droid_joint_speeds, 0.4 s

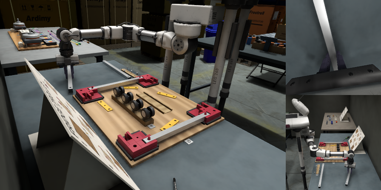R joints 93 91 -90 77 -89 90 -75, 591 -496 12, 0 0 -100, -86 52 0, 19. Torso joints 560. Base. Camera 1131 445 420, -71 -55 -45, -63 78 5

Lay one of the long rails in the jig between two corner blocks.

[-0.06, 0.16, 0.13, 0.33, 0.16, 0.14, 0.40, 1.00, 0.000, 0.000, 0.000, 0.000]
